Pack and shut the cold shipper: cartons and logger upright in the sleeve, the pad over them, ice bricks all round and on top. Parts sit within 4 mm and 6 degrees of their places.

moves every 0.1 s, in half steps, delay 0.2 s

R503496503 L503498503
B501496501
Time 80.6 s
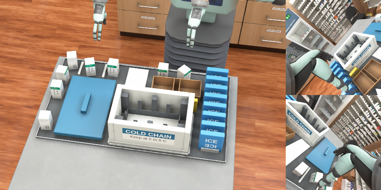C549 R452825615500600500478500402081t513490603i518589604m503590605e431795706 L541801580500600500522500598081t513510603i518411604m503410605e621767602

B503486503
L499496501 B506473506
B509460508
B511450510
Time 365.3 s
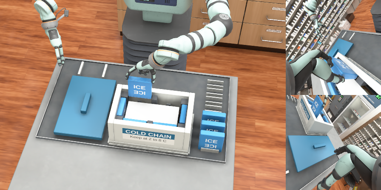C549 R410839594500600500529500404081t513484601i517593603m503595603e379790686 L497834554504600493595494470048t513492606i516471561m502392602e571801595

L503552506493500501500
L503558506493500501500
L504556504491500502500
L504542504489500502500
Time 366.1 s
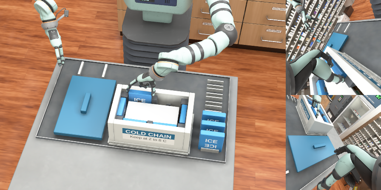C549 R410839594500600500529500404081t513484601i517593603m503595603e379790686 L497854554502598481595493471048t513492606i516471561m502392602e577813595

hold
hold
hold
hold
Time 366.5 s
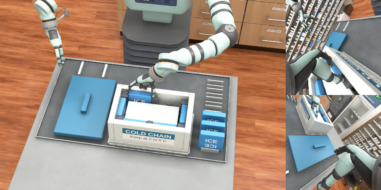C549 R410839594500600500529500404081t513484601i517593603m503595603e379790686 L497855554502598481595492471048t513492606i516471561m502392602e577814595

L503480500503500500500
L502464496506498500500
L502456496506498500500
L502456496504498499500e483470496
L503456494506498497500e482468498
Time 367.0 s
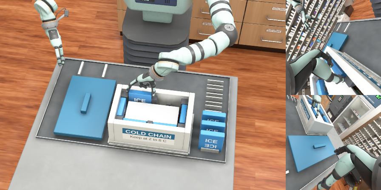C549 R410839594500600500529500404081t513484601i517593603m503595603e379790686 L497851553502599483596493472048t513492606i516471561m502392602e576811595

L503454494507498499500
L502454496506498500500
L503454494506498500500
L503456494507498499500
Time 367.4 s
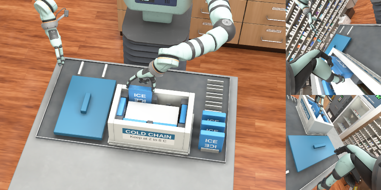C549 R410839594500600500529500404081t513484601i517593603m503595603e379790686 L497842552503599488596493472048t513492606i516471561m503392602e573805594

L503456494507498499500
L503458497504498499500
L503464497504498499500
L503476500
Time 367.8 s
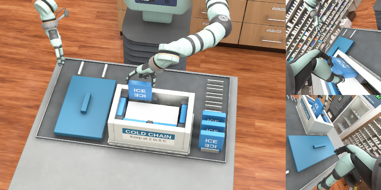C549 R410839594500600500529500404081t513484601i517593603m503595603e379790686 L497833550504600493596494473048t513492606i516471561m502392602e568800595

hold
hold
hold
hold
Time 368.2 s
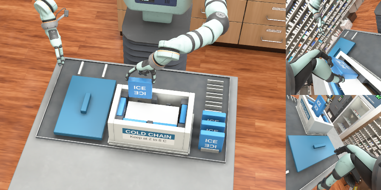C549 R410839594500600500529500404081t513484601i517593603m503595603e379790686 L497829550505600495596494474048t513492606i516471561m502392602e567798595

hold
hold
L502498509496504501500
L501500516491508502500
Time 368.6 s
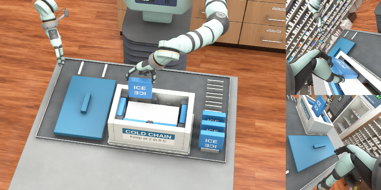C549 R410839594500600500529500404081t513484601i517593603m503595603e379790686 L497829550505600495596494474048t513492606i516471561m502392602e567798595

L502502517
L505504514499502501500
L505510512
L502516511
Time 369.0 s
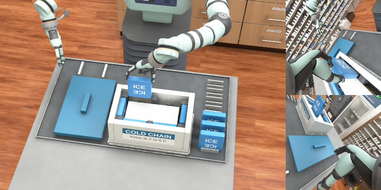C549 R410839594500600500529500404081t513484601i517593603m503595603e379790686 L497830552504599491595494471048t513492606i516471561m502392602e570799595

L502522509499500501500
L504528504
L504540504496500501500
L504554504493500501500e513528499
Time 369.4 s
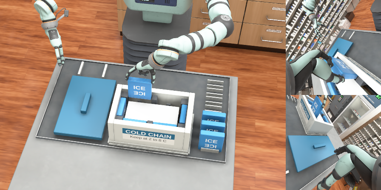C549 R410839594500600500529500404081t513484601i517593603m503595603e379790686 L497835554503599490595494471048t513492606i516471561m502392602e572803594

L504558504493500501500
L504556504493500501500
L503542506490500504500
L503526506487500504500
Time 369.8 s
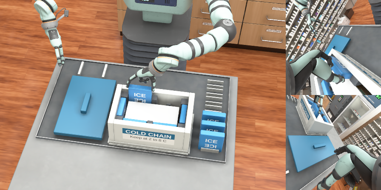C549 R410839594500600500529500404081t513484601i517593603m503595603e379790686 L497848554503599485595493471048t513492606i516471561m502392602e576810595

L503514506491500502500
L504510504496500501500
hold
L501498501
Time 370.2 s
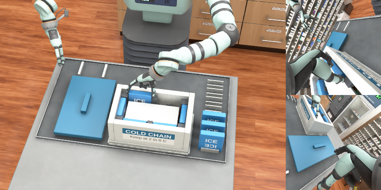C549 R410839594500600500529500404081t513484601i517593603m503595603e379790686 L497854554502598479596492471048t513492606i516471561m502392602e579813595

hold
hold
hold
L503480500503500500500
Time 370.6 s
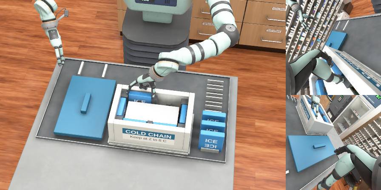C549 R410839594500600500529500404081t513484601i517593603m503595603e379790686 L497855554502598478595492471048t513492606i516471561m502392602e578813595

L503464497506500500500
L502456496507498499500
L503456494507498499500
L503454494507498499500
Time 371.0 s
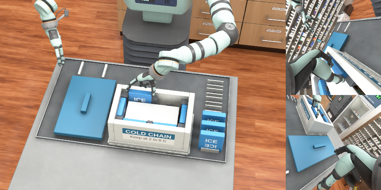C549 R410839594500600500529500404081t513484601i517593603m503595603e379790686 L497849553502598482596493472048t513492606i516471561m502392602e576810595

L503454494507498499500
L503456494507498499500
L502456496507498499500
L503456494507498499500
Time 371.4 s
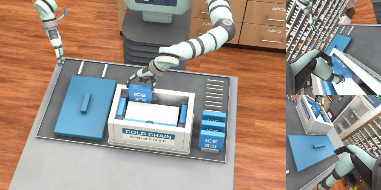C549 R410839594500600500529500404081t513484601i517593603m503595603e379790686 L497840552503599488596493472048t513492606i516471561m502392602e573805594

L503456494507498499500
L502458496506498497500
L503462497504498499500
L504476499
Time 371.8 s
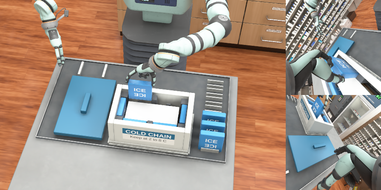C549 R410839594500600500529500404081t513484601i517593603m503595603e379790686 L497832550505600493596494473048t513492606i516471561m502392602e568800595

hold
L503496503500500500500
hold
hold
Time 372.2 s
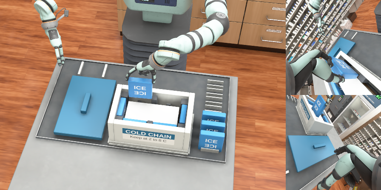C549 R410839594500600500529500404081t513484601i517593603m503595603e379790686 L497829550505600494596494474048t513492606i516471561m502392602e567799595

hold
hold
hold
L502498509501504501500
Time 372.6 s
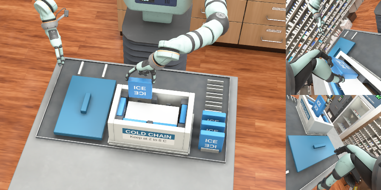C549 R410839594500600500529500404081t513484601i517593603m503595603e379790686 L497829550505600494596494474048t513492606i516471561m502392602e566799595

L501500513501506501500
L501500516501504501500
L503502516
L505508514
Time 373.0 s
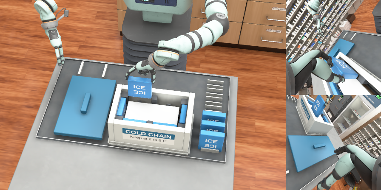C549 R410839594500600500529500404081t513484601i517593603m503595603e379790686 L497830552504600495596495471048t513492606i516471561m502392602e567799595

L505516512e507506499
L504522507
L503528506
L503542506497502500500
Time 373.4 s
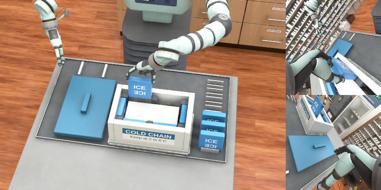C549 R410839594500600500529500404081t513484601i517593603m503595603e379790686 L497834554504600495596495471048t513492606i516471561m502392602e570801595

L503552503493502501500
L504558504491500502500
L504556504491500502500
L503544506489500502500
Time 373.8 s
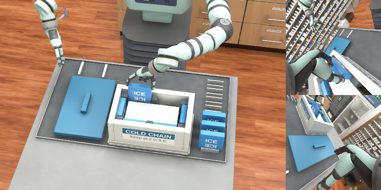C549 R410840594500600500529500404081t513484601i517593603m503595603e379790686 L497846554504600491595494471048t513492606i516471561m502392602e573808594

L504528507486500502500
L503514506
L503508503
L503504503
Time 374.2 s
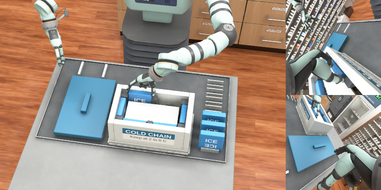C549 R410839594500600500529500404081t513484601i517593603m503595603e379790686 L497854554503599483595492471048t513492606i516471561m502392602e576813595

hold
L503496503499500501500
hold
hold
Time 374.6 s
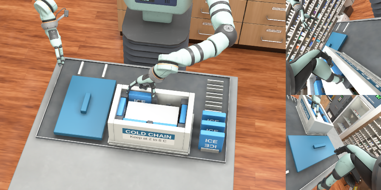C549 R410839594500600500529500404081t513484601i517593603m503595603e379790686 L497855554503599483595493471048t513492606i516471561m502392602e577814595

Lt497504501m500494497
Lt497501501m500492495
Lt498499501m500490494
Lt498506499m500494496
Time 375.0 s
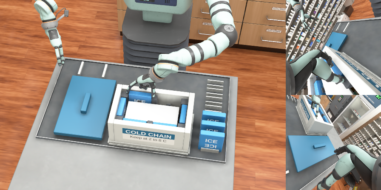C549 R410839594500600500529500404081t513484601i517593603m503595603e379790686 L497855554502599483595493471052t511494607i516471561m502388600e577814595

Lt498509498m501500500
Lt498510498m501503502
hold
L501498501t499504499m501502501
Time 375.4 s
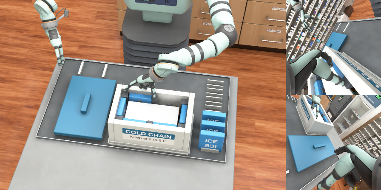C549 R410839594500600500529500404081t513484601i517593603m503595603e379790686 L497855554502599483595493471061t509501605i516471561m503385597e577814595

hold
hold
L503476503
L507452502
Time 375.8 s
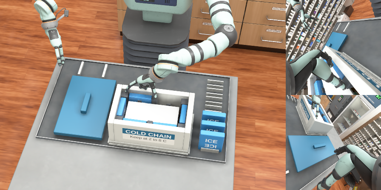C549 R410839594500600500529500404081t513484601i517593603m503595603e379790686 L497855554502599483595493471063t509505605i516471561m504387598e576814595

L529444496e516464499
L554448489500498500500
L583466482
L603488477
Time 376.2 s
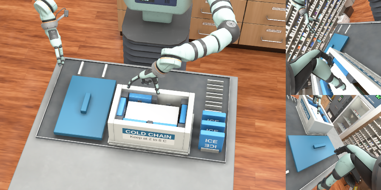C549 R410840594500600500529500404081t513484601i517593603m503595603e379790686 L503845553502598483596493472063t509505605i516471561m504387598e581807595

L609500475
L609500475500498500500
L606500474
L606500474
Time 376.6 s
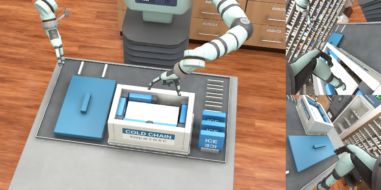C549 R410839594500600500529500404081t513484601i517593603m503595603e379790686 L526844547502598483596493473064t508505605i516471561m504387598e595808599

L607500476499498499500
L607500476e533494516
L606502474
L602504476500498500500
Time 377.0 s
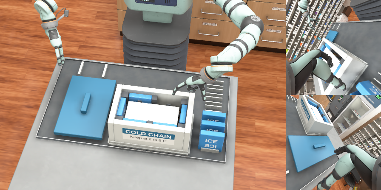C549 R410839594500600500529500404081t513484601i517593603m503595603e379790686 L549844541502598482596493474064t508505604i516471561m504387598e604808603

L587522480
L570540485
L541544492
L517540498
